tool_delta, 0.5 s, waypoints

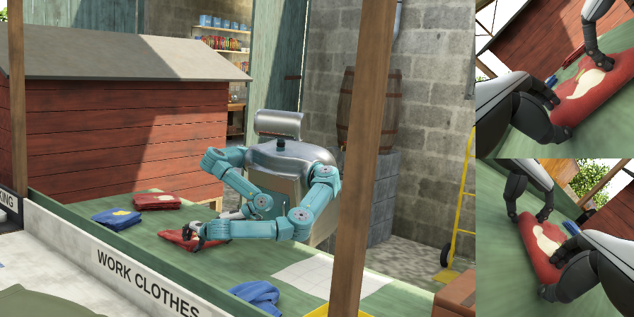R -23 695 1785, -29 96 3, -95 -29 10, 41, tips 15 19 124, 21 75 125, 4 76 125. L -128 689 1695, -31 87 38, 55 49 -68, 43, tips 15 -18 125, 21 -76 126, 4 -76 126. Base. Camera 718, 1 20 98, 100 -6 0

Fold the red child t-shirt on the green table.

R500500501500500500470t502519496i500487497m501493498 L500501504500500500480t501486498i499510499m500506499 B500500500
